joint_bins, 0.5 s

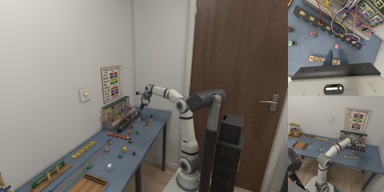R joints 18 5 84 9 65 -68, 584 -133 152, 45 1 -89, 67 -67 32, 22. Torso joints 148. Base. Camera -205 836 622, 59 -76 -27, -79 -61 -1

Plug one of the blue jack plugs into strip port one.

60 125 128 60 155 155 50 128 128 128 128
